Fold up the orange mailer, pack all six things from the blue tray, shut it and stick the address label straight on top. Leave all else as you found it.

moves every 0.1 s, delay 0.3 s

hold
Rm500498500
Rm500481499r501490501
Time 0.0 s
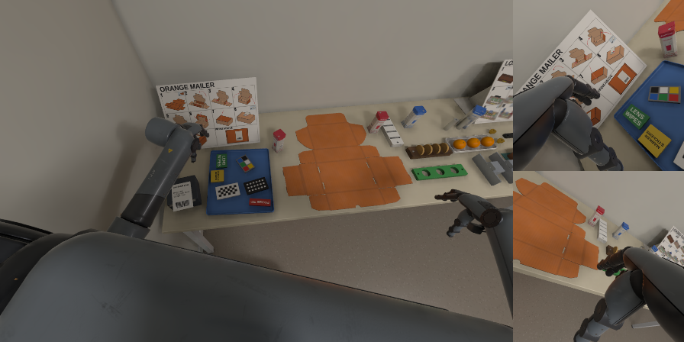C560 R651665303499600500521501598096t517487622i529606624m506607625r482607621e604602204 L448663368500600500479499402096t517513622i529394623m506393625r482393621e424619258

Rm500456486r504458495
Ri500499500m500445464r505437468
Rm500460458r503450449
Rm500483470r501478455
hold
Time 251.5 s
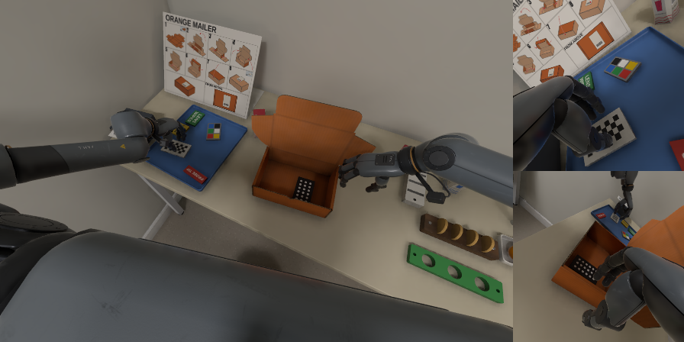C560 R572637316500600500407500536052t516513624i527581625m506581625r484581621e630554236 L428659370500600500468500405047t517485624i526422625m506422625r487460566e383564280

L498500499
L498500499
L499500499
L499500499
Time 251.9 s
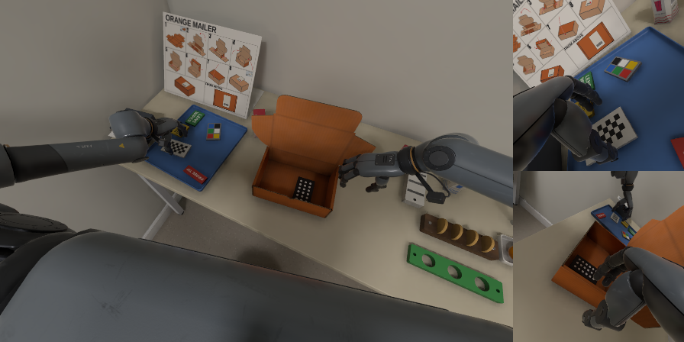C560 R572637316500600500407500536052t516513624i527581625m506582625r484581621e630554236 L427658370500600500468500405073t517498624i528409625m506408625r487460566e383563280

L498500500500501500500
L498500500
L498500500
L498500499
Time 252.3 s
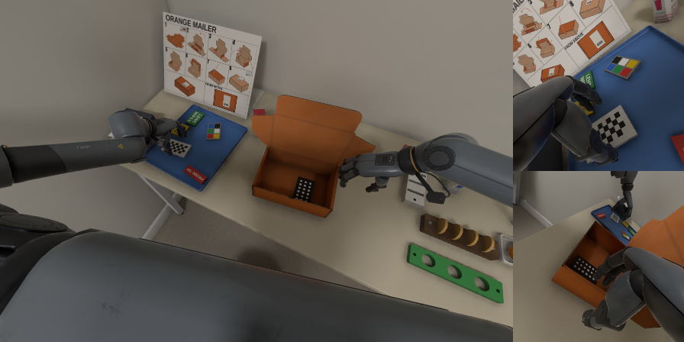C560 R572637316500600500407500536052t516513624i527581625m506582625r484581621e630554236 L427658369500600500467500406073t517498624i528409625m506408625r487460566e383563279

L498500499
L498500499
hold
hold
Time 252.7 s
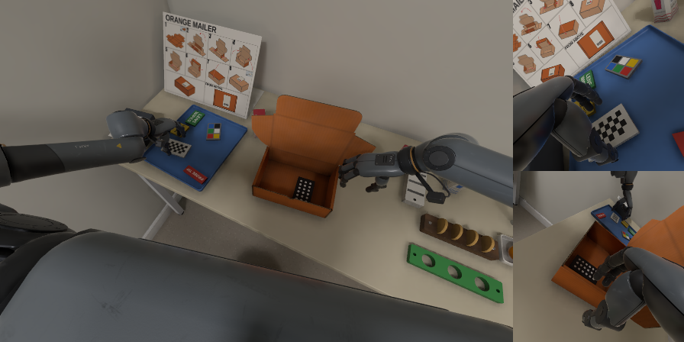C560 R572637316500600500407500536052t516513624i527581625m506582625r484581621e630554236 L426658369500600500467500406073t517498624i528409625m506408625r487460566e383562279

hold
L500507500500501500500
L500515500
L499519500500501500500
L499517500500501500500
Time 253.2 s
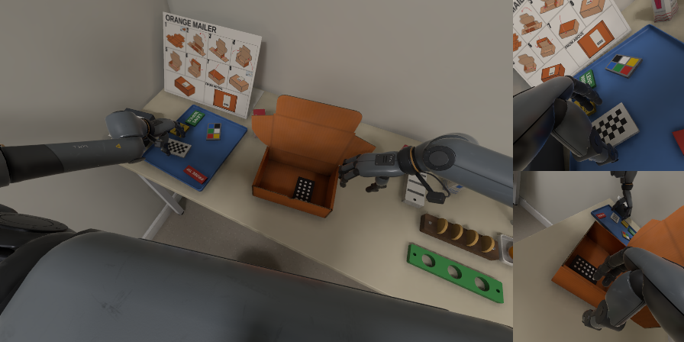C560 R572637316500600500407500536052t516513624i527581625m506582625r484581621e630554236 L426659369500600500467500406073t517498624i528409625m506408625r487460566e383563279

L500510500
hold
hold
hold
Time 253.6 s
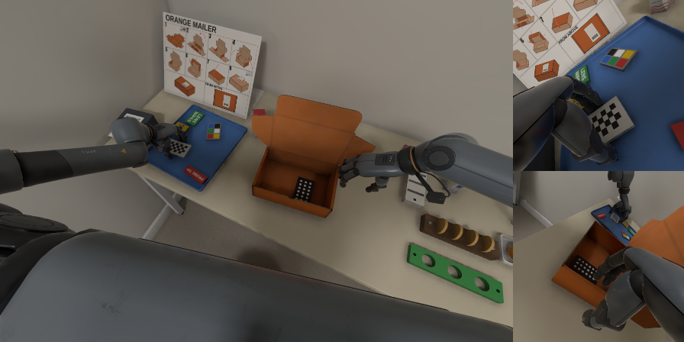C560 R572637316500600500407500536052t516513624i527581625m506581625r484581621e630554236 L426665370500600501465501406073t517499624i528409625m506409624r487460566e384568280

Lt500498500i500501500m500503501
Lt500496500i500503500m500505501
Lm500505500
Lt500496500i500503500m500505500
Lt500496500i500503500m500505500
Lt500495500i500503500m500505500
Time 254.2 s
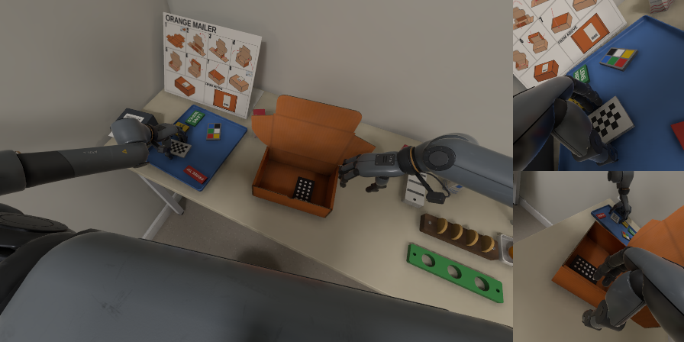C560 R572637316500600500407500536052t516513624i527581625m506582625r484581621e630554236 L425665370500600501465501406070t517497624i527411625m506410625r487460566e384568280

Li500503500
Lt500495500i500503500m500505500
Lt500495500i500503500m500505500
Lt500495500i500504500m500505500
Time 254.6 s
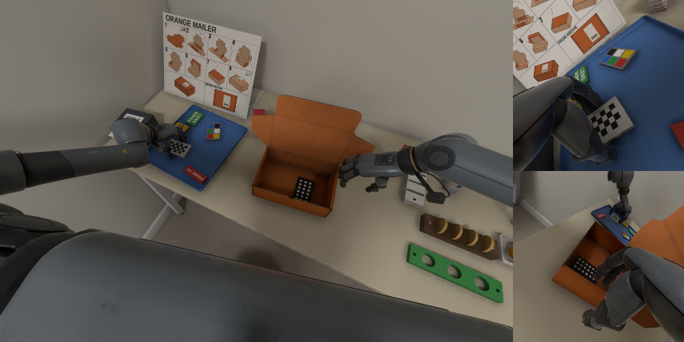C560 R572637316500600500407500536052t516513624i527581625m506581625r484581621e630554236 L425665370500600501465501406065t516495624i527414625m506415624r487460566e384568280

Lt501494500m500505500
Lt501499500i500504500m500500501
Li500504500m500499500
Li500505500
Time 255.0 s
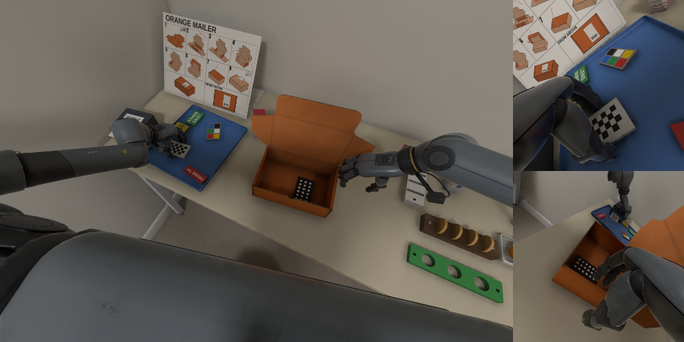C560 R572637316500600500407500536052t516513624i527581625m506581625r484581621e630554236 L425665370500600501465501406058t516493623i527417625m506420625r487460566e384568280

hold
Lt500497500i500500499m500501500
Lt501493500i500502499m500503499r500500499
Li500502500m500503500r500500497
Lt501493500i500503500m500503500
Lm500503500r500500497
Lt500493500r500500497
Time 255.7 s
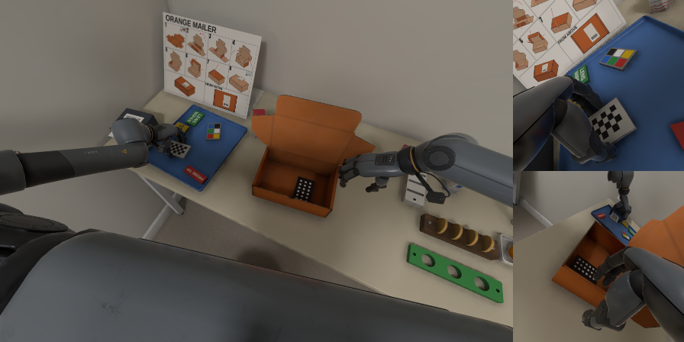C560 R572637316500600500407500536052t516513624i527581625m506582625r484581621e630554236 L425665370500600500465500406057t516493623i527419624m506419624r487460565e384568280

hold
hold
Lr500499498
hold
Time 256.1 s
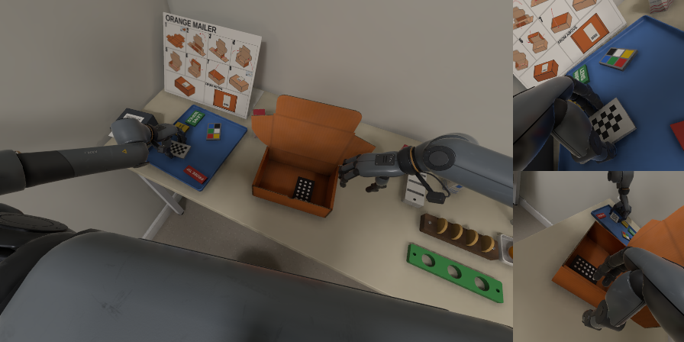C560 R572637316500600500407500536052t516513624i527581625m506582625r484581621e630554236 L425665370500600501465500406057t516493623i527419625m506420624r487460561e384568280

hold
hold
hold
Lt501490500i500504500m500504500r500499499
L499502500
Lr500499498
L500502500m500505499
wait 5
L500501499
L500500499
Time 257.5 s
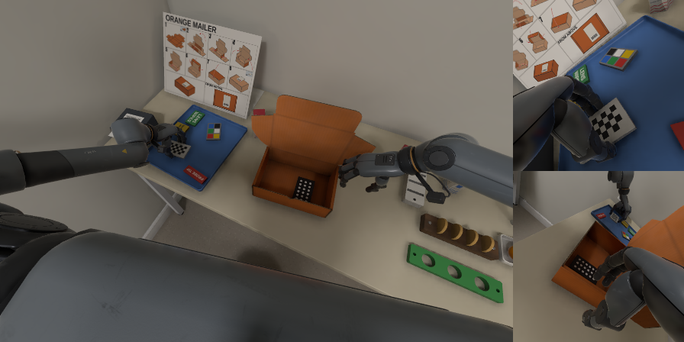C560 R572637316500600500407500536052t516513624i527581625m506582625r484581621e630554236 L425665369500600500465500406056t517492623i527420625m506420624r487458557e384567280

L500499500
L500498500
L500496500
L500494500
L500494500
L500494500
L500493500
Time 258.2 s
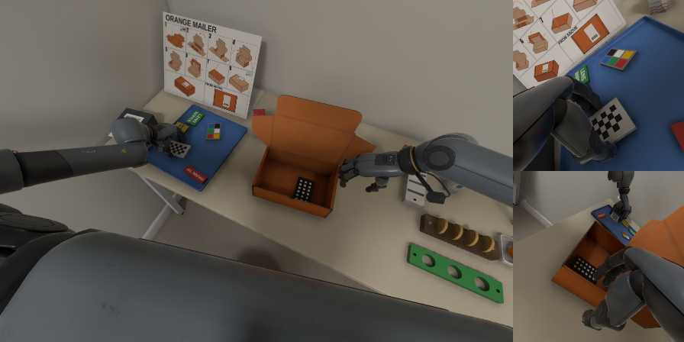C560 R572637316500600500407500536052t516513624i527581625m506582625r484581621e630554236 L425664369500600500465500406056t517492623i527420625m506420624r487458557e384566280

L500491500
L500489500
L500489500
hold
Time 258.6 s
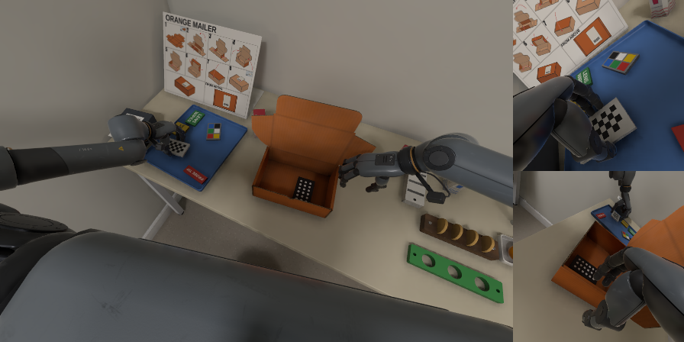C560 R572637316500600500407500536052t516513624i527581625m506582625r484581621e630554235 L425661369500600500465500406056t517492623i527420625m506420624r487458557e383564280

hold
hold
hold
L500478500
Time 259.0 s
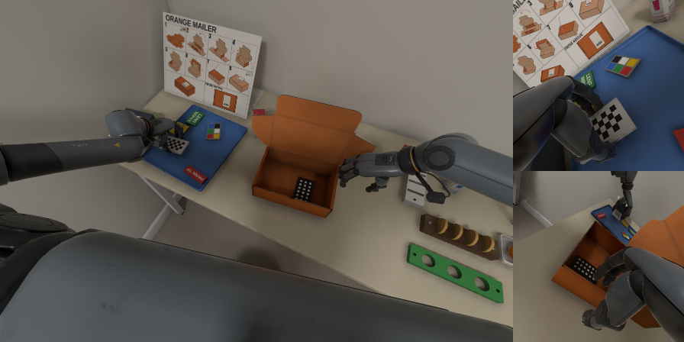C560 R572637316500600500407500536052t516513624i527581625m506582625r484581621e630554236 L425658369500600500465500406056t517492623i527420625m506420624r487458557e383562279

L502459499
L514459494
L530474488500501500500
L542486485
L549495483
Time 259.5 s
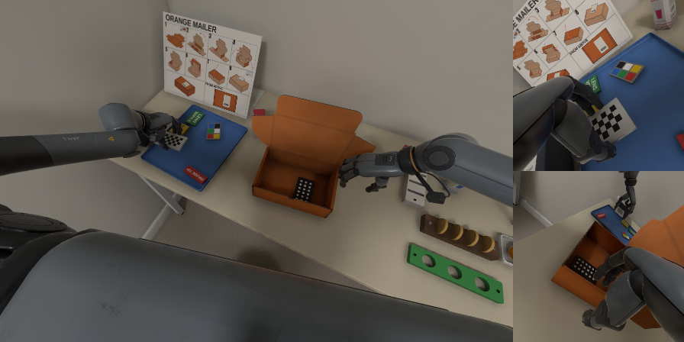C560 R572637316500600500407500536052t516513624i527581625m506581625r484581621e630554235 L426648369500600501465501406056t517492623i527420625m506420624r487458557e381552278

L553498481e504518507
L553497481500501499500t499490500i500504500r500499499
L553497481
L553498481
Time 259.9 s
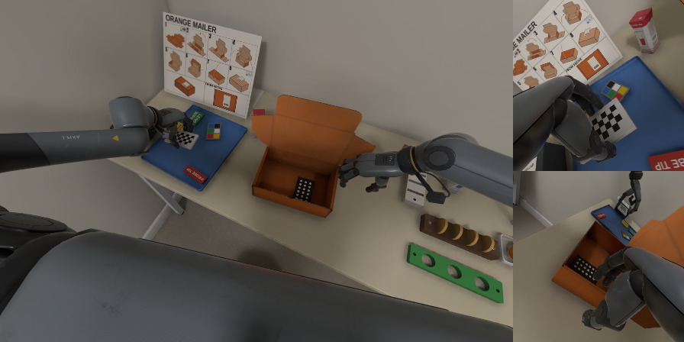C560 R572637316500600500407500536052t516513624i527581625m506582625r484581621e630554236 L445643362500600501465501406056t517492623i527420625m506420624r487458557e382557279

L553497481500501500500
L552497481
L552498481
L553498481501501500500t502491500e527533519
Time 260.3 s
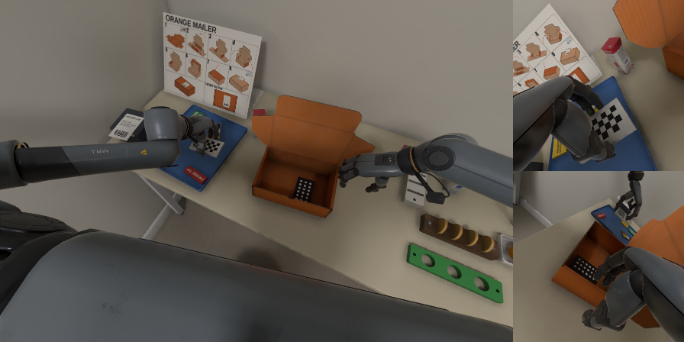C560 R572637316500600500407500536052t516513624i527581625m506582625r484581621e630554236 L467642355501600501464501407055t515492624i527420625m506420624r486457556e387569284

L554498480e531531520
L553497481e535530519
L552497481e539529518
L551498481500501500500e541525517
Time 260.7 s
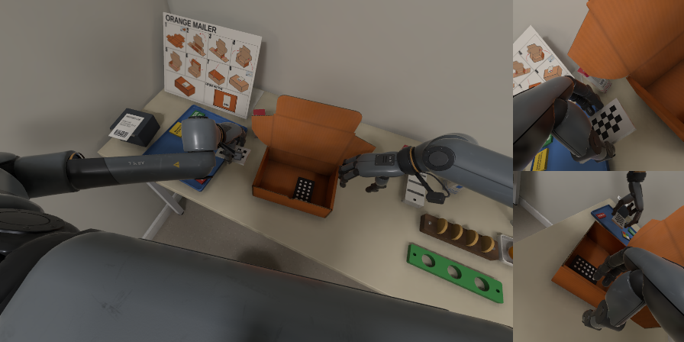C560 R572637316500600500407500536052t516513624i527581625m506582625r484581621e630554236 L490641346500600502463502407056t516492624i527420625m506420624r486457556e398583292

L551500482e543522515
L547504483e542519511
L529523489e526516501
L511542496e511514492
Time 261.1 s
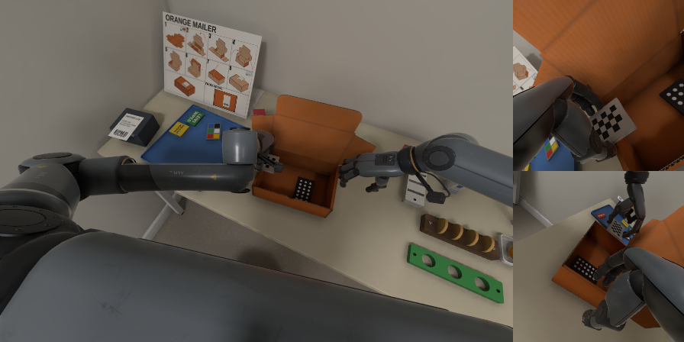C560 R572637316500600500407500536052t516513624i527581625m506582625r484581621e630554236 L512640338500600502462502408056t516492624i527420625m506420624r486457556e416594299

L501549499500500499500e503513489
L498546500e502511489
L498536500e502508491
L499525500e502505494
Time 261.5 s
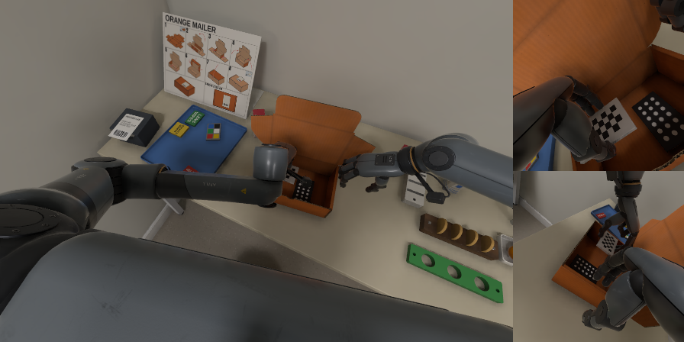C560 R572637316500600500407500536052t516513624i527581625m506581625r484581621e630554236 L523652335500600502462501408056t517492624i527420625m506420624r486457556e424601298

L500513500
hold
hold
hold
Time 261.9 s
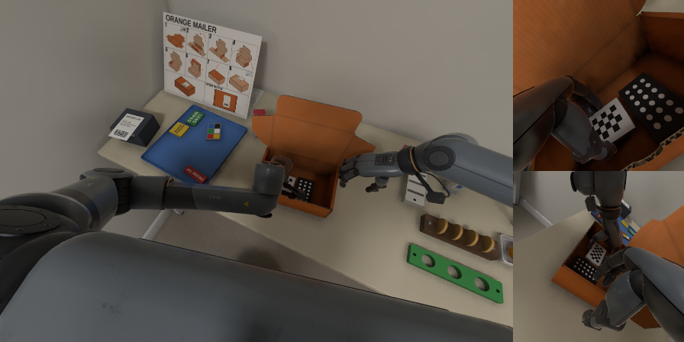C560 R572637316500600500407500536052t516513624i527581625m506582625r484581621e630554236 L523666335500600502462502408056t517492624i527420625m506420624r486457556e425603295

L499501500t500493500i500503500m500503500
Lt500498500i500501500m500501500
Lt500501500i500499500m500499500
Lt500502500i500499500m500499500
Lt500502500i500498500m500498500
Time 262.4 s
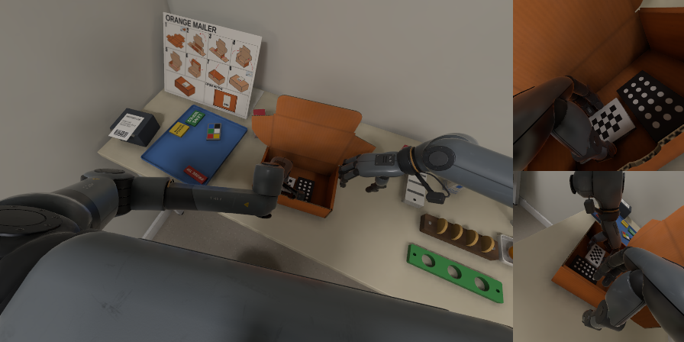C560 R572637316500600500407500536052t516513624i527581625m506582625r484581621e630554236 L523666335501600501462502408056t516492624i527419625m506420625r486457556e425603295

Lt500503500i500497500m500498500
Lt500506500i501493500m500493500r500501502
Lt500509500i501492500m500491500r500501505
Lt500509500r500501505
Lr500501505
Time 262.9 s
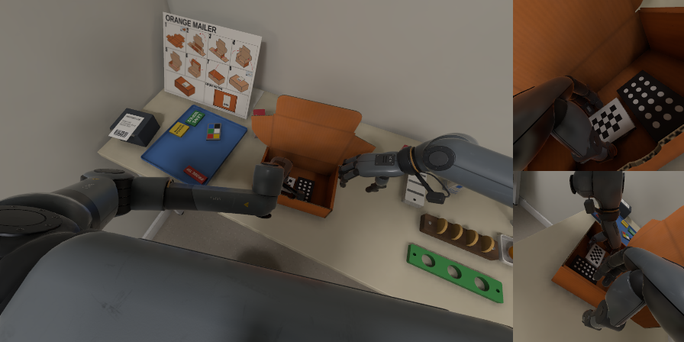C560 R572637316500600500407500536052t516513624i527581625m506582625r484581621e630554236 L523666335501600501462502408063t516495624i527415625m506416625r486457557e425603295

Lr500501505
Lt501497500r500501505
L500496500r500501503
L500477500t500496500
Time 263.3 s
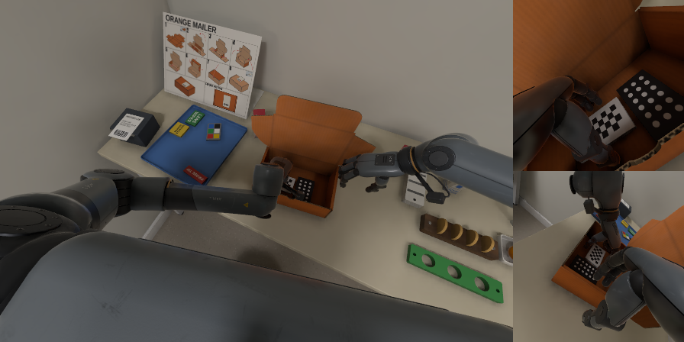C560 R572637316500600500407500536052t516513624i527581625m506581625r484581621e630554236 L523666335501600502462502408078t516503624i528409625m506409625r487459564e425603295

L500455500t500498500i500501500m500501500
L500445500t500495501i500503500m500503500r500500498e495486513
L496448500500501500500t500499500i500499500m500501500r500501500e492484513
L478464499500507501500m500499500r500500501
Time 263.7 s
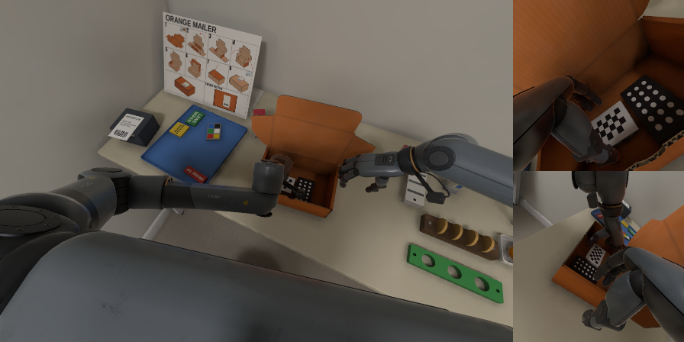C560 R572637316500600500407500536052t516513624i527581625m506582625r484581621e630554235 L523656334501600502462502408074t517499624i528409625m506409625r487460567e423602296

L458481499500514501500m500498500r500500501
L447492499500517500500
L445496500499518500500
L449498506499519500500e452447483
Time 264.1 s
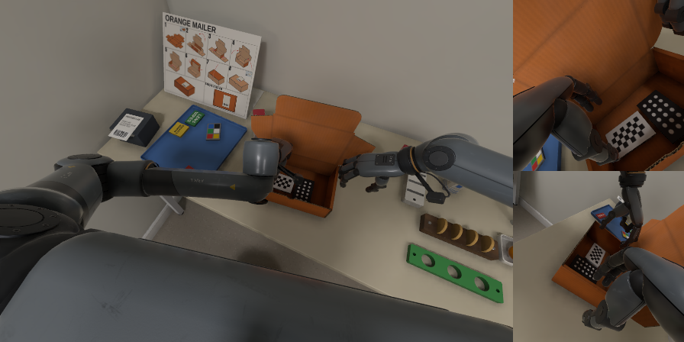C560 R572637316500600500407500536052t516513624i527581625m506581625r484581621e630554235 L514640334501600502453502412073t517498624i528409625m506409625r487460567e411593298

L454499514499519501500e464445488
L460502524499518501500e478451495
L464504533500518500500
L468506542500518500500
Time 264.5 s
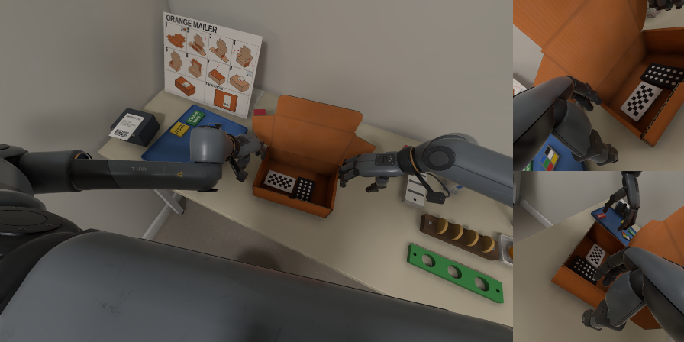C560 R572637316500600500407500536052t516513624i527581625m506582625r484581621e630554236 L492639337501600501430501428073t517498624i528408625m506409625r487460567e392572291

L472507547499518500500
L474507547499517500500
L476506545500516501500
L476507545500516501500
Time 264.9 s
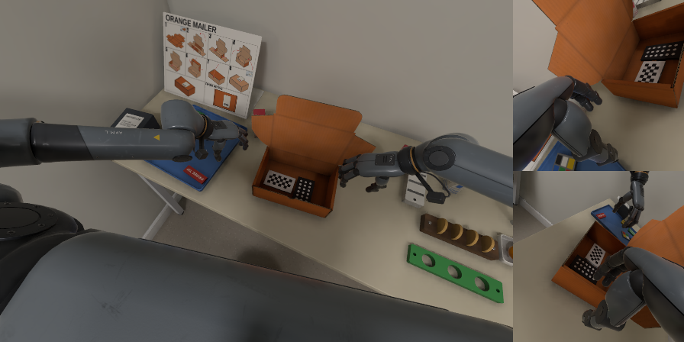C560 R572637316500600500407500536052t516513624i527581625m506582625r484581621e630554236 L478642353501600500414501450073t517498624i528408625m506409625r487460567e390557295

L476507546500518501500
L475506547500519500500
L475507546500518500500
L479516538500515500500
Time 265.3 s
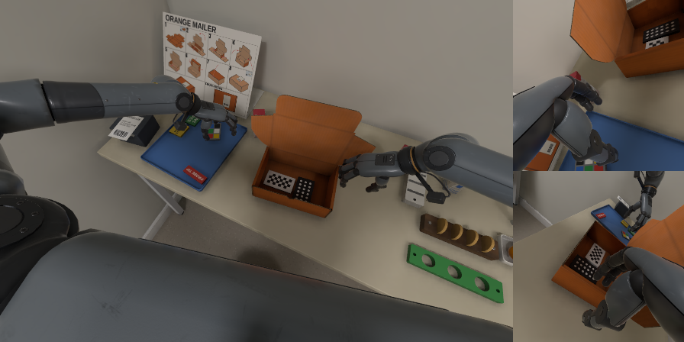C560 R572637316500600500407500536052t516513624i527581625m506582625r484581621e630554236 L467645374500600501404500472073t517498624i528408625m506409625r487460567e398557304

L486527527500510500500
L491526515500506501500
L495513506
hold
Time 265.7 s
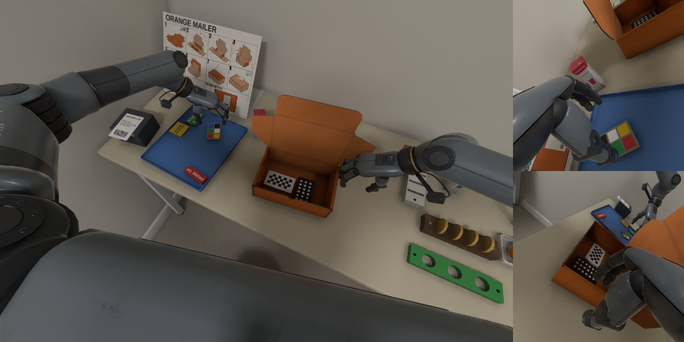C560 R572637316500600500407500536052t516513624i527581625m506582625r484581621e630554235 L459651389502600500400501494073t517498624i528408625m506409625r487460567e413569313

hold
hold
hold
L500514500
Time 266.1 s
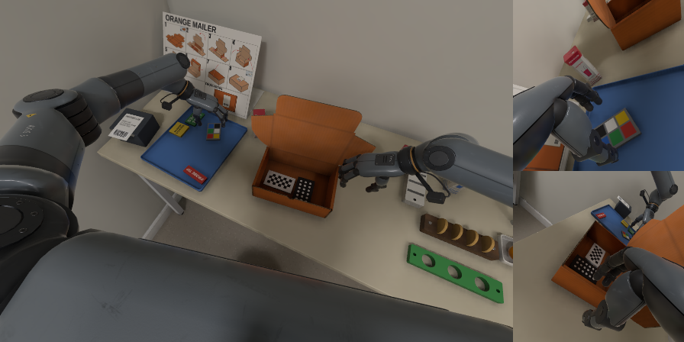C560 R572637316500600500407500536052t516513624i527581625m506582625r484581621e630554236 L458655391501600500400500496073t517498624i528408625m506409625r487460567e417571315

L500527500
L500529500
L500521501
L500511500
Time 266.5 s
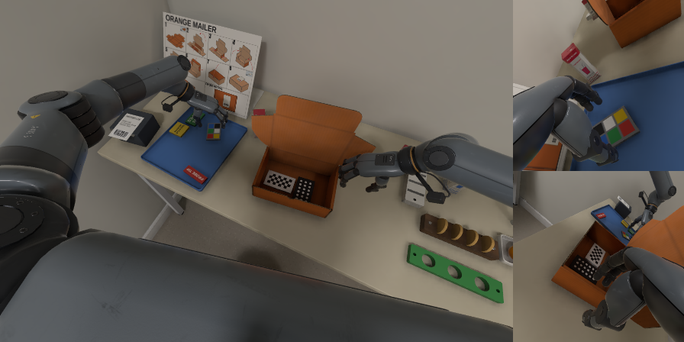C560 R572637316500600500407500536052t516513624i527581625m506582625r484581621e630554236 L458660391500600500400500496073t517498624i528408625m506409625r487460567e421574315

L500503499
Lt500499500
hold
Lt500497500i500501500m500503500
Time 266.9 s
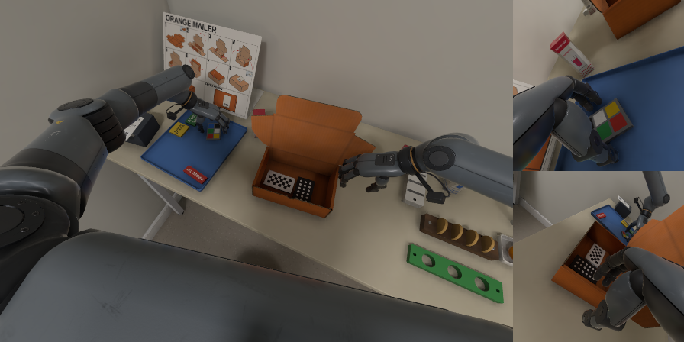C560 R572637316500600500407500536052t516513624i527581625m506582625r484581621e630554236 L458665391501600500400501496074t517499624i528408625m506409624r487460567e425577316

Lt500495500i500504500m500505500
hold
Lt500495500i500504500m500505500
Lt500495500i500504500m500505500
Lt500494500m500505500
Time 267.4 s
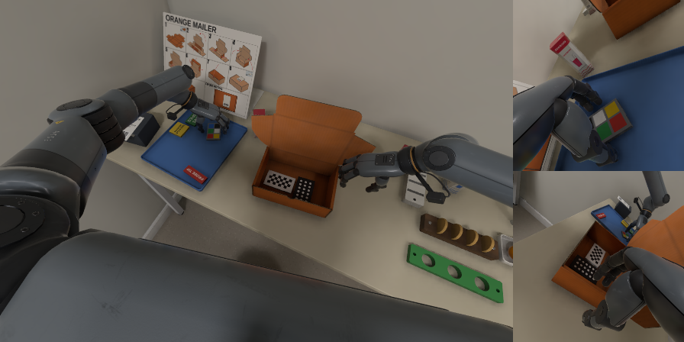C560 R572637316500600500407500536052t516513624i527581625m506582625r484581621e630554236 L458665391500600500400500496070t516497623i527411625m506411624r487460567e425577316

Li500504500m500505500
Lt501494500i500504500m500505500
Lt501494500i500505500m500505500
Lm500505500
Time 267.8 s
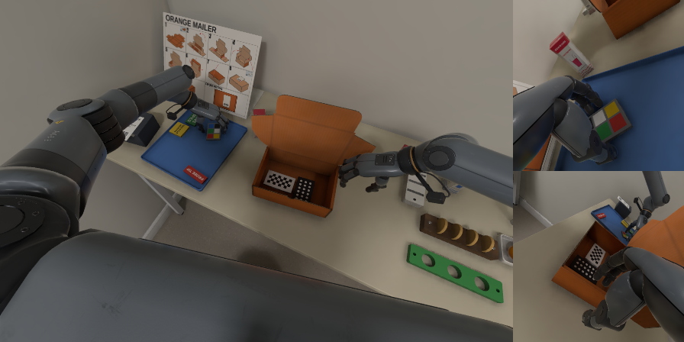C560 R572637316500600500407500536052t516513624i527581625m506582625r484581621e630554236 L458665391500600500400500496063t516494623i527413625m506417624r487460567e425577316

Lt500494500i500505500m500505500
Lt500499500m500499500
L499503500i500505500
Li500505500m500499500
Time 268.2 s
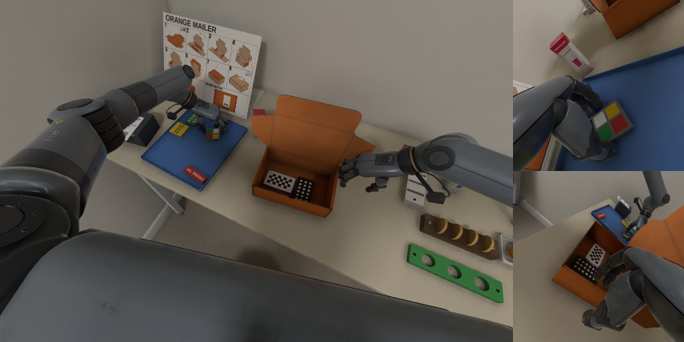C560 R572637316500600500407500536052t516513624i527581625m506582625r484581621e630554236 L458665391500600500400500496055t517491623i527417625m506422624r487460567e425577316

hold
Li500505500
Li500505500
hold
Li499505500
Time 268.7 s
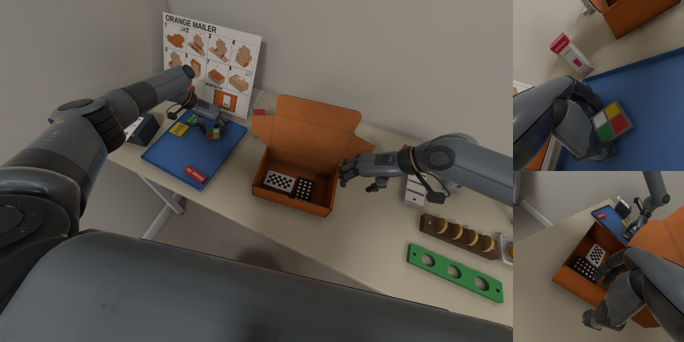C560 R572637316500600500407500536052t516513624i527581625m506582625r484581621e630554236 L458665391501600500400501496054t517492623i526422625m506421624r487460567e425577316

hold
Li500502500
Lt500494500m500502500r500500499
Lt501491500i500504499m500503499r500500497
hold
Li500505499m500503499r500500497
Lm500503500r500500497
Lr500500497
hold
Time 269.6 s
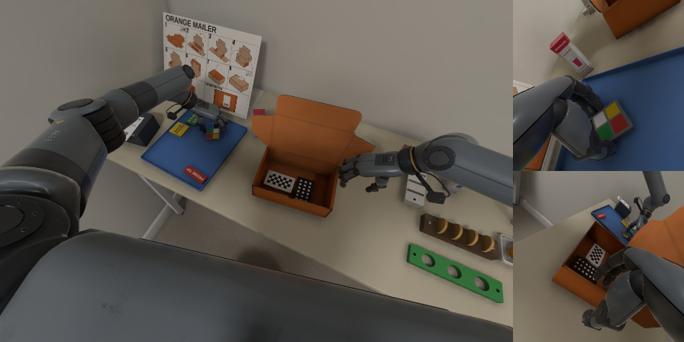C560 R572637316500600500407500536052t516513624i527581625m506582625r484581621e630554236 L458665391500600500400500496051t517490623i526422624m506422624r487460564e425577316

Lt500492500r500499497
hold
hold
hold
L499502500t500491500r500499499
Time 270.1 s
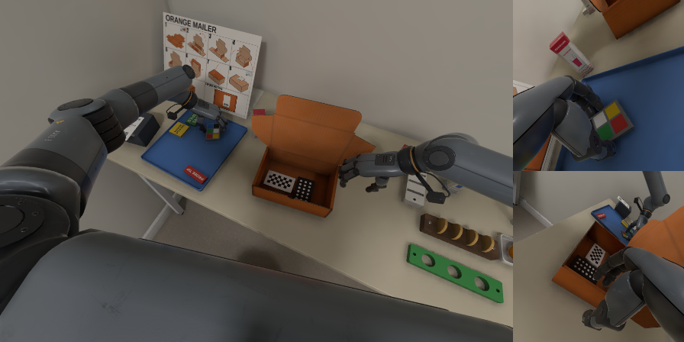C560 R572637316500600500407500536052t516513624i527581625m506582625r484581621e630554236 L458665391500600500400500496051t517490623i526422624m506422624r487459560e425577316

L499501500
L499500500r500499498
L499499500i500505500m500504499
L499497500
L500495500
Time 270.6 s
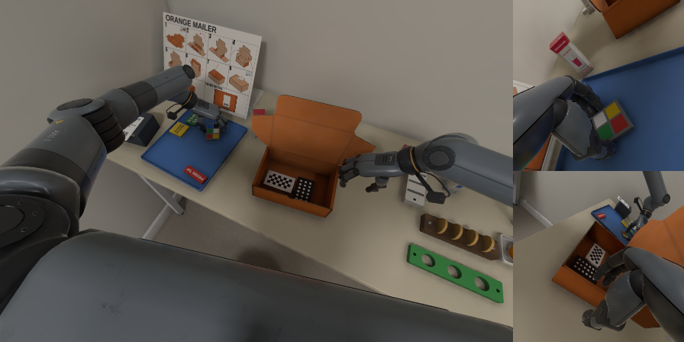C560 R572637316500600500407500536052t516513624i527581625m506582625r484581621e630554236 L458665391500600500400500496051t517489624i526422624m506422624r487458558e425577316

L500495500
L500494500
L500488499e490491500
L500483499t501493499i500504500m500504500
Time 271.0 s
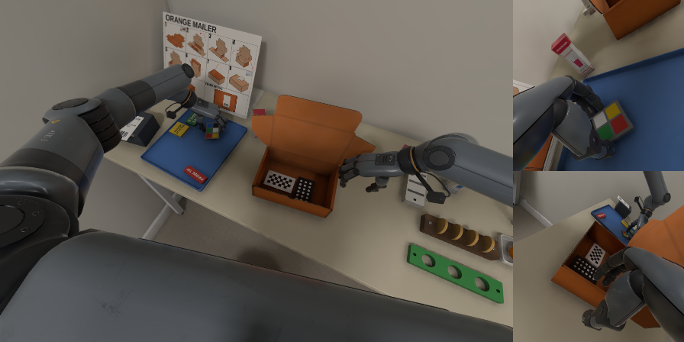C560 R572637316500600500407500536052t516513624i527581625m506582625r484581621e630554236 L458664391500600500400500496050t516489624i526423625m506422624r486458557e423576316

L500488499i500504499m500504500
Lt500498500i500503500m500502501r500502510
L500500500t500498501i500503501m500503501
Lt499498501m500503501
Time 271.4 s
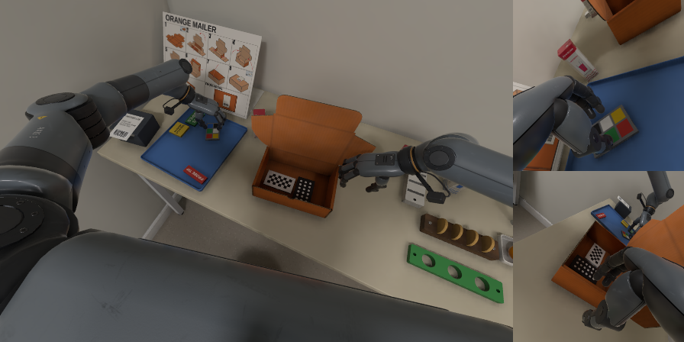C560 R572637316500600500407500536052t516513624i527581625m506582625r484581621e630554236 L458659391500600500400500496033t517478623i526429624m506428624r486458557e419573315

Lt500496500i500505500m500505500
Lt500495500i499507500m500505500
Lt500495500i499506500m500505500
Lt500496500i499506500m500505500
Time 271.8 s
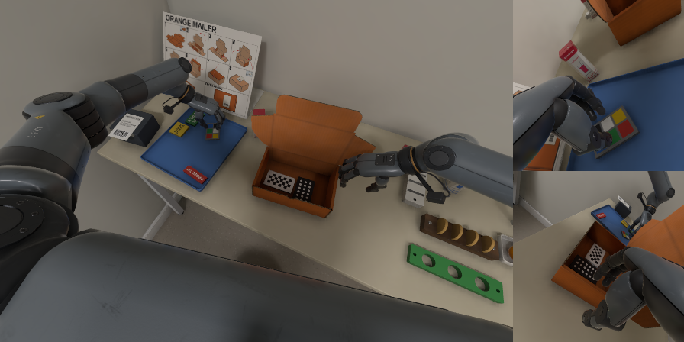C560 R572637316500600500407500536052t516513624i527581625m506582625r484581621e630554235 L458659391500600500400500496027t517476624i525433625m506432625r487460566e419573315

Lt500495500i499507500m500505500
Lt500495500i499507500m500505500
Lt500495500i499507499m500505500
Lt500495500i500505499m500505500
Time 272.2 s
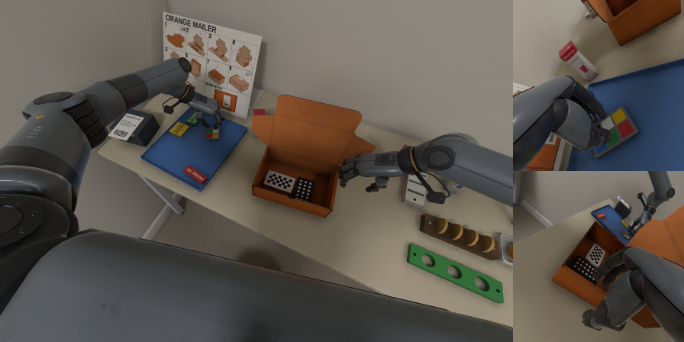C560 R572637316500600500407500536052t516513624i527581625m506582625r484581621e630554236 L458659391500600500400500496014t517470624i525441625m506439625r487460566e419573315

Lt500495500m500505500
Lt500501500i500495500m500497500
L500499500t500507500i501487500m500490500
L500497500t500513500i502482500m500485500
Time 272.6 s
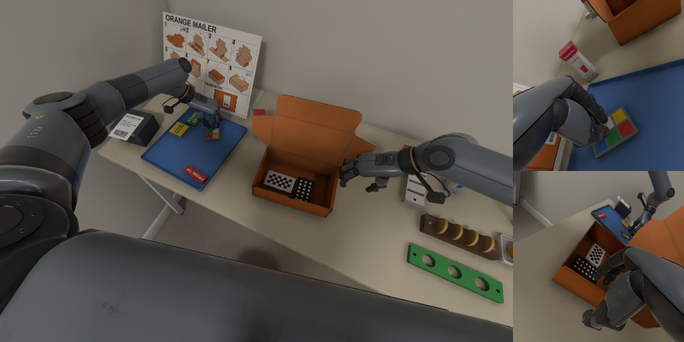C560 R572637316500600500407500536052t516513624i527581625m506582625r484581621e630554236 L458659391500600500400500496001t517464624i524448624m506445625r487460566e419573315

L500496500t500516500i502481500m500484500
L500496500t500518500i502482500m500483500
L500497500t500518500i502483500m500482500
L500497500t500517500i501484500m500483500
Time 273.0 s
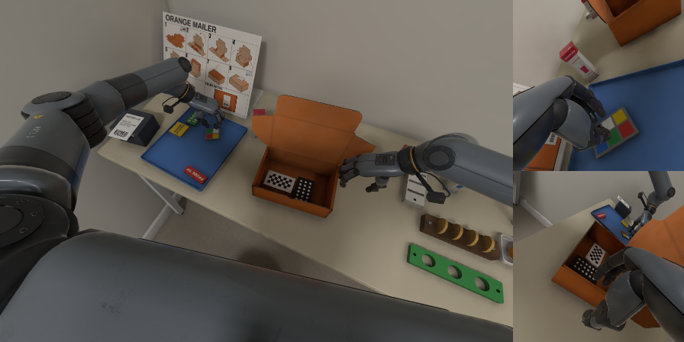C560 R572637316500600500407500536052t516513624i527581625m506581625r484581621e630554236 L458658391500600500400500496029t517475624i526430624m506430625r487460566e419572315

L500497500
L500496500
L499496499m500499500
L499497499
